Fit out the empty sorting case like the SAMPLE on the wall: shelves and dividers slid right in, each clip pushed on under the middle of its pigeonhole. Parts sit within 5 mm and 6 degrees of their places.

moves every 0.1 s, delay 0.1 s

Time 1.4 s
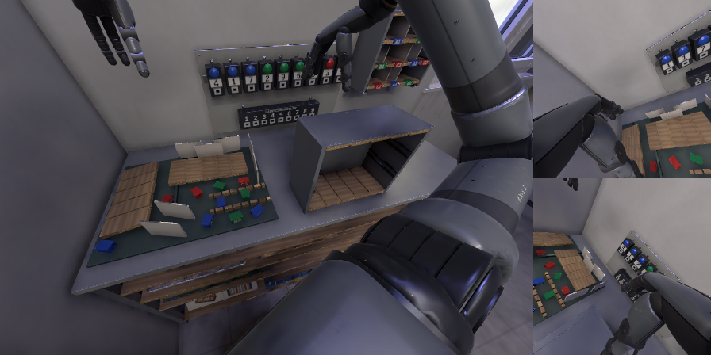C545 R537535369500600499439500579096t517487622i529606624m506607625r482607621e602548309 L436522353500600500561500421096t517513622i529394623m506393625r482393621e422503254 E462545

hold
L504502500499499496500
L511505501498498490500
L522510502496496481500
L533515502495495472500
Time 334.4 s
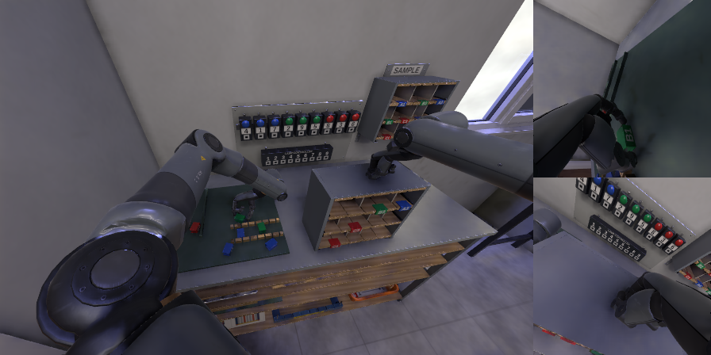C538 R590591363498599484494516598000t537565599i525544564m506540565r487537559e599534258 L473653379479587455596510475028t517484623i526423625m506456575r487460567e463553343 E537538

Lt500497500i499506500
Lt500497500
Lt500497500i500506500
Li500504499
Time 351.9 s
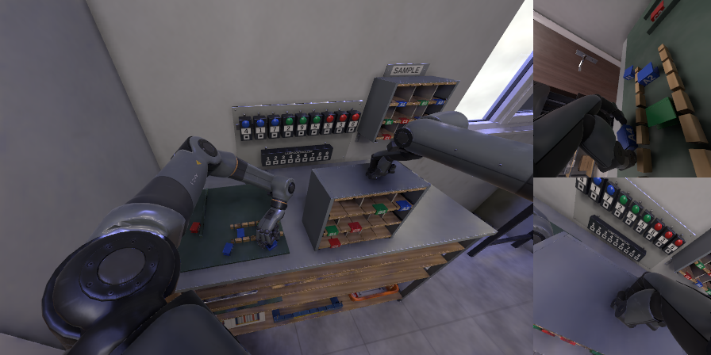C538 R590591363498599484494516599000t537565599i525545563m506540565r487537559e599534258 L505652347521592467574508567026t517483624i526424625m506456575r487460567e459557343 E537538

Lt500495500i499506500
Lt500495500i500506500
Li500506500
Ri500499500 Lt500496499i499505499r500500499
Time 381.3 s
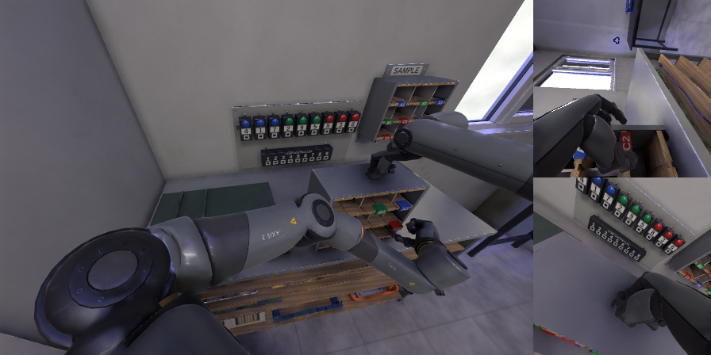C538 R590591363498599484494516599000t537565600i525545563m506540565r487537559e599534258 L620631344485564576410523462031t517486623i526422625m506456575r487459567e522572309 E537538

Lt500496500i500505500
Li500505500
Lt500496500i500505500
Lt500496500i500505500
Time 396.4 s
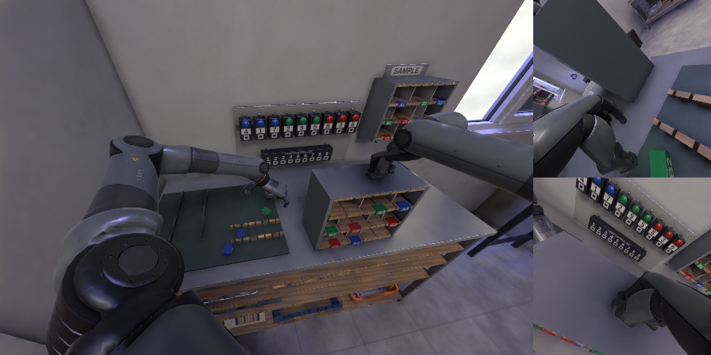C538 R590591363498599484494516598000t537565600i525545563m506540565r487537559e599534258 L512642387509597522403504524033t517488623i527420625m506456575r487460567e429553334 E537538

L467506492512519491500
Rt499485514 L475504495508512492500
Ri500500501 L488503499503505495500
Ri500500501 L498503502
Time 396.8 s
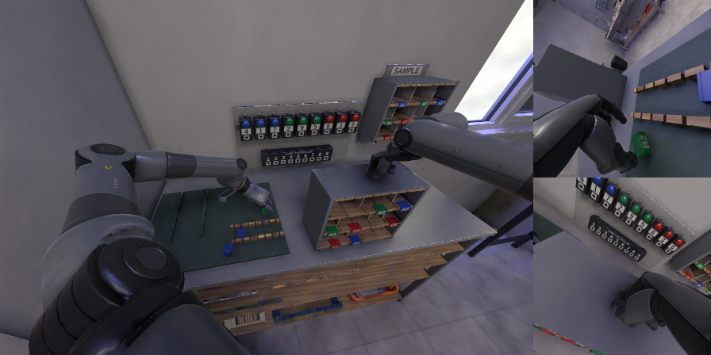C538 R590591363498599484494516598000t537565600i525545563m506540565r487537559e599534258 L499643383531588535415509552033t517488623i527420625m506456575r487460567e418553327 E537538

Ri500500501 L502503504
Ri500499500
Ri500499500
Ri500499500
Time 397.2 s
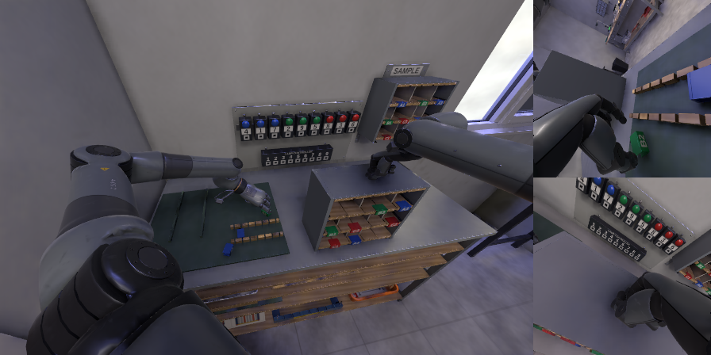C538 R590591363498599483494516598000t537565599i525545563m506540565r487537559e599534258 L497643383533588535416510553033t517488623i527420625m506456575r487460567e417553327 E537538

Ri500500501 L502505504500501501500
Ri500500501 L503508504
Ri500500501 L505512505500501500500
Rt500485515i500499500 L506516506
Ri500499500 L507518507
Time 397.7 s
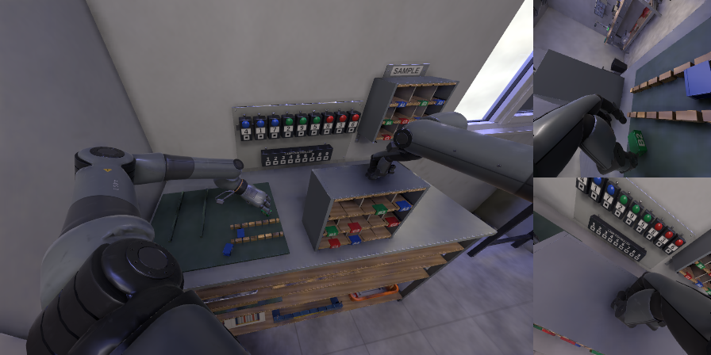C538 R590591363498599483494516598000t537565599i525545563m506540565r487537559e599534258 L498646383533588535417510554033t517488623i527420625m506456575r487460567e418555327 E537538

Ri500499500 L507519507
Ri500500501 L506516507
Ri500500501 L504512506
Ri500500501 L503508505
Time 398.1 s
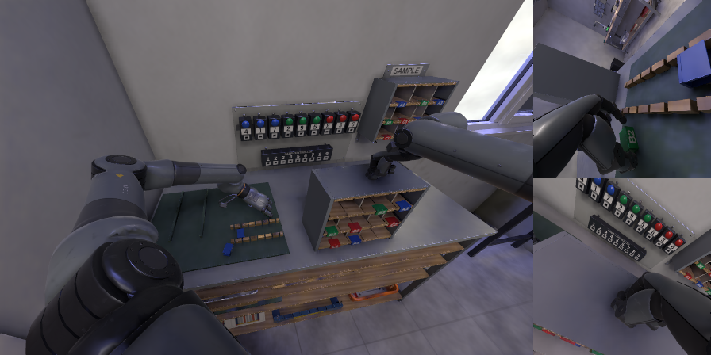C538 R590591363498599483494516598000t537565599i525545563m506540565r487537559e599534258 L500652385533588535417510554033t517488623i527420625m506456575r487460567e421561329 E537538

Ri500499500
Ri500499500
Ri500499500 Lt500496500i500503500
Ri500500501 Lt500494500i500505500
Ri500500501 Lt500494500i500505500
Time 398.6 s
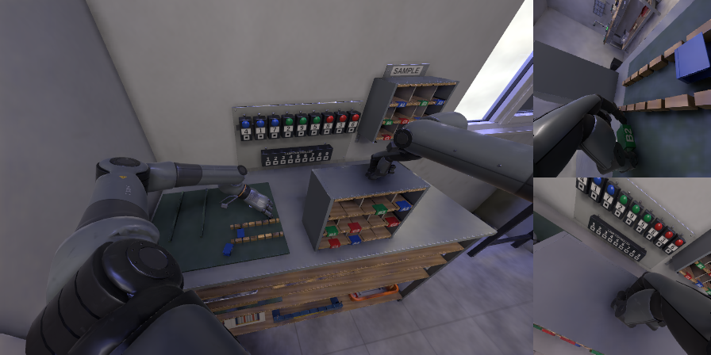C538 R590591363498599483494516598000t537565599i525545563m506540565r487537559e599534258 L500653386533588535417510554029t517485623i526422625m506456575r487460567e422562329 E537538

Ri500500501 Lt500496500i500506500
Ri500499500 Lt500497500i500506500
Ri500499500 Lt500497500i500506500
Lt500497500i500506500
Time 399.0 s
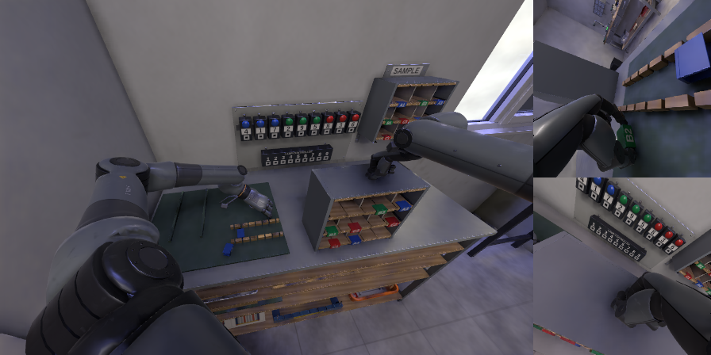C538 R590591363498599483494516598000t537565599i525545563m506540565r487537559e599534258 L500653386533588535417510554023t517481624i526428625m506456575r487460567e422562329 E537538

Lt500498500i500503499
Lt501494499i500506498m500500498r500500498
Lt501489498i499509497m500500497r500500497
hold
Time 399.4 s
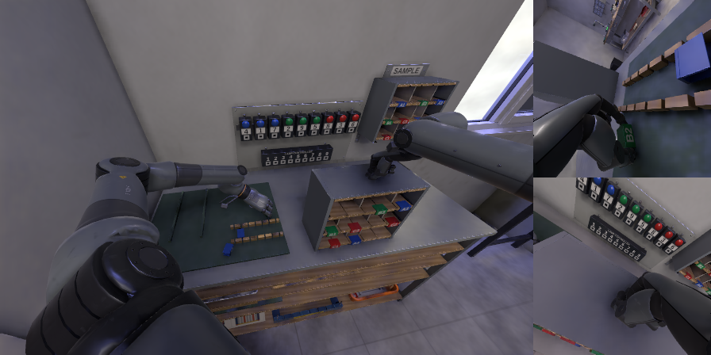C538 R590591363498599483494516598000t537565599i525545563m506540565r487537559e599534258 L500653386533588535417510554020t517480623i526431624m506456574r487460566e422562329 E537538

Lt501494499i500505499m500500497r500500497
Lm500500497r500500497
Lm500500497
Lm500500497r500500497
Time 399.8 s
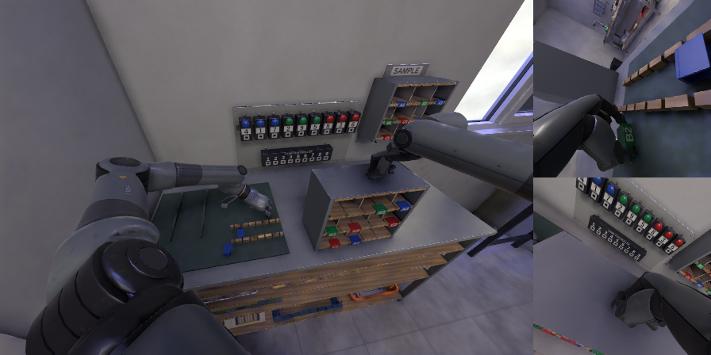C538 R590591363498599483494516598000t537565599i525545563m506540565r487537559e599534258 L500653386533588535417510554019t517479623i525432624m506456570r487460562e422562329 E537538

L502501503
L502495503m500500497r500499498
L504488501499501501500
L510482490499502504500
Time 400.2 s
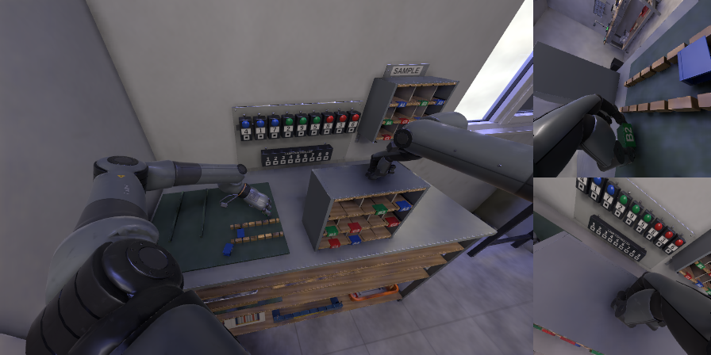C538 R590591363498599483494516598000t537565599i525545563m506540565r487537559e599534258 L500651385533588535417510554019t517479623i525432624m506456567r487459559e421561329 E537538

L516478477499503507500m500499499r500499499
L523483464499504510500
L528489455499505513500t501493499r500499499
L530492451499506514500t501494499
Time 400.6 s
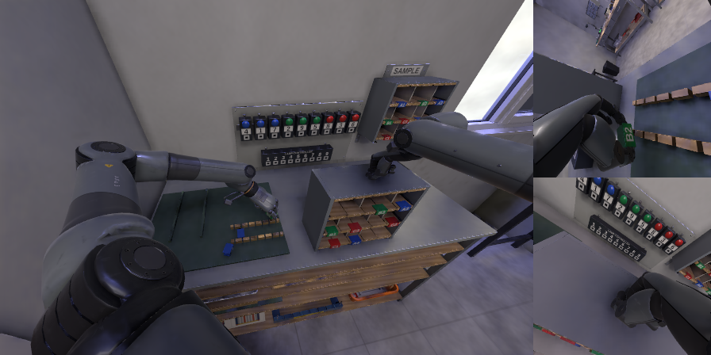C538 R590591363498599483494516598000t537565599i525545563m506540565r487537559e599534258 L507643372524591533419500559019t517479623i525432624m506455565r487458558e419552328 E537538

L531492450498506514500
L531492451498505514500
L533492452499503514500
L535493455499501513500e526507516
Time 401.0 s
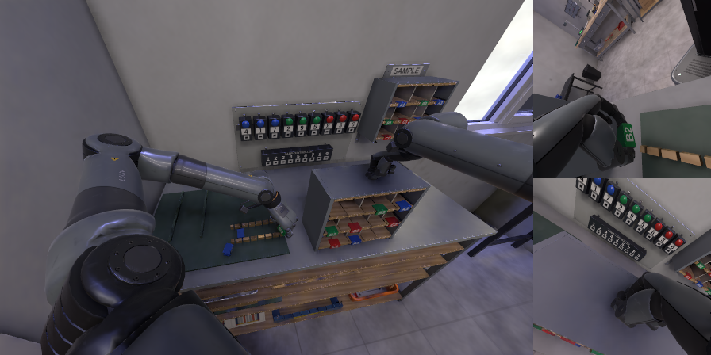C538 R590591363498599483494516598000t537565599i525545563m506540565r487537559e599534258 L518638349507595530426484566019t517479623i525432624m506455565r487458558e423549330 E537538

L538493457500499512500
L543494461501495511500
L549495466503490510500
L554496475505483508500
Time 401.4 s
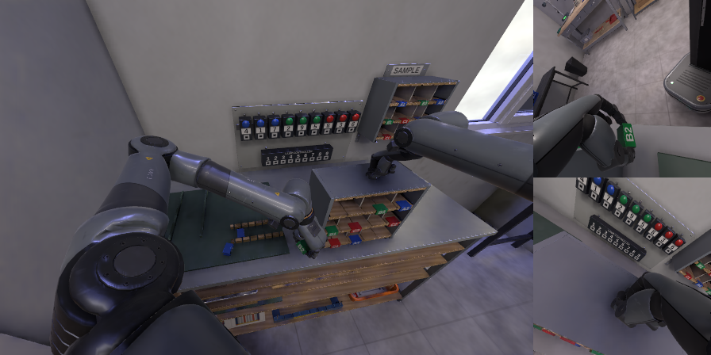C538 R590591363498599483494516598000t537565599i525545563m506540565r487537559e599534258 L535634329488594532427470562019t517479623i525432624m506455565r487458558e437554338 E537538

L558497484507478504500t500494499
L561499493509474501500t500492499i499507499m500500499
L562503501510472498500t500491499i499508499r500499499e563515496
Rt499485515 L562507507511472494500t501489498i499509498e560514490
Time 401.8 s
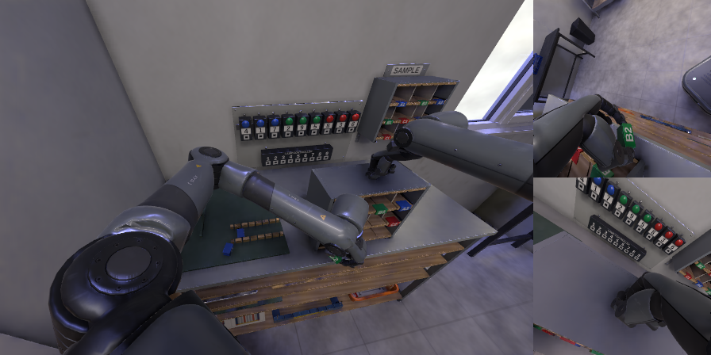C538 R590591363498599484494516598000t537565599i525545563m506540565r487537559e599534258 L562632323470588537412459524019t516479623i525432625m506455565r487458558e473564342 E537538

L560512510511475491500t502488498i499511498m500500499e553515485
L558517513510478489500t503486497i499512497
L556521515510483486500
L553527517510487484500t503485497i499514496
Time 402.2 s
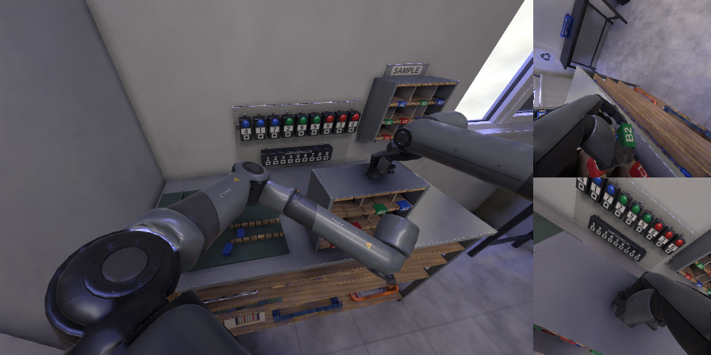C538 R590591363498599484494516598000t537565599i525545563m506540565r487537559e599534258 L584636325469586540405470490017t516478623i525433625m506455564r486457557e490570336 E537538

L551531519510490482500
L548534522510492481500
L544532524509494482500
L530525529506496487500e514515480
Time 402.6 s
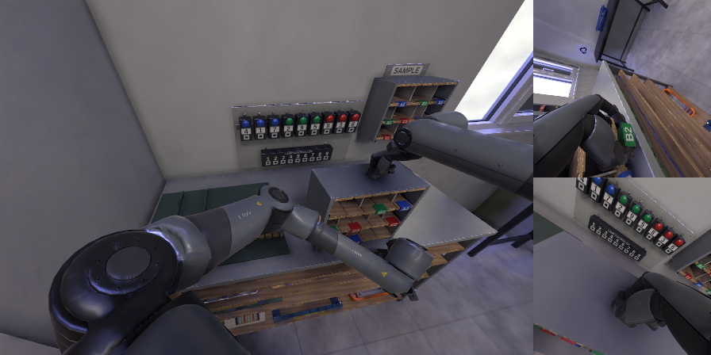C538 R590591363498599484494516598000t537565599i525545563m506540565r487537559e599534258 L606648332485585550404498473017t516477623i525433625m506455564r486457557e504580324 E537538

L514516532504498492500e505506492
L504510528
L499507521
L499505513t502490498i499509498
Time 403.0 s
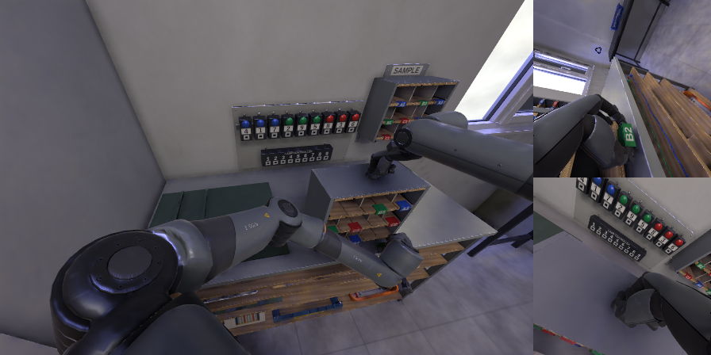C538 R590591363498599484494516598000t537565599i525545563m506540565r487537559e599534258 L612652342492584554405510470017t516477623i525433625m506455564r486457557e508584318 E537538

Rt500484515 L501504507t502494499i499505499
hold
Lm500500501
Lr500501501
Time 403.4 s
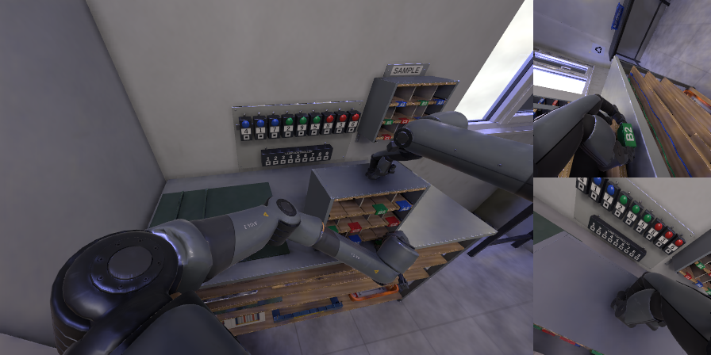C538 R590591363498599484494516598000t537565599i525545563m506540565r487537559e599534258 L611652344492584554405510471018t517478623i525432625m506455564r486457557e507584319 E537538

hold
L502504503
hold
L502504503
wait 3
L501503506499498500500
L501503509498496500500
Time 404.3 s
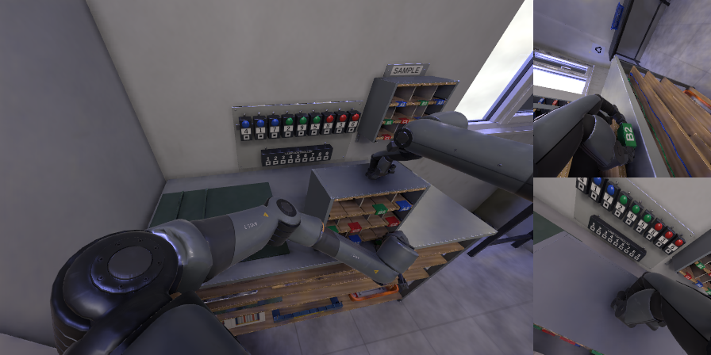C538 R590591363498599484494516598000t537565599i525545563m506540565r487537559e599534258 L611653344491584554405510469018t517478623i525432625m506455565r487458558e507584319 E537538

L501502511498496501500
L500502511498497501500
L500503512
Rt499484515 L500503512
